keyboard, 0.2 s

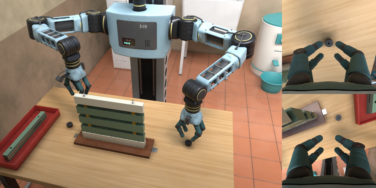R -295 653 902, 0 100 0, -83 0 56, 29, tips 19 -23 131, 19 23 131, -19 23 131, -19 -23 131. L 172 772 751, -1 100 0, 86 1 -52, 30, tips 19 23 131, 19 -23 131, -19 -23 131, -19 23 131. Base. Camera 839, -2 60 80, 100 4 0

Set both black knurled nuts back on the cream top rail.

R> a28 f42 q12 x1 L> x1
